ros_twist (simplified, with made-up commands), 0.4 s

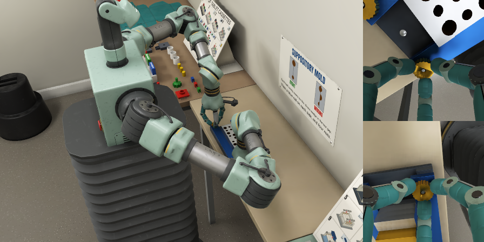R 372 -174 51, 0 0 -100, -78 63 0, 20, tips 0 -19 146, 15 9 146, -15 10 146. L 372 158 52, 0 0 -100, -13 -99 0, 20, tips 0 18 146, 15 -11 146, -16 -7 146. Base. Camera -49 -1193 1164, 16 78 -61, 96 -28 -10

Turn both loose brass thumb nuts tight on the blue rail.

right_twist: {linear: {x: -0.001, y: 0.000, z: -0.001}, angular: {x: 0.00, y: 0.01, z: -2.24}}
right_gripper: {position: 0.005}
right_thumb: {thumb_x: 0.000, thumb_y: 0.000, thumb_z: 0.000}
right_index: {index_x: 0.000, index_y: 0.000, index_z: 0.000}
right_middle: {middle_x: 0.000, middle_y: 0.000, middle_z: 0.000}
left_twist: {linear: {x: 0.000, y: 0.000, z: 0.010}, angular: {x: 0.00, y: 0.00, z: 0.70}}
left_gripper: {position: 0.026}
left_thumb: {thumb_x: 0.000, thumb_y: 0.017, thumb_z: 0.003}
left_index: {index_x: 0.018, index_y: -0.011, index_z: 0.004}
left_middle: {middle_x: -0.019, middle_y: -0.011, middle_z: 0.005}
cmd_vel: {linear: {x: 0.000, y: 0.000}, angular: {z: 0.000}}
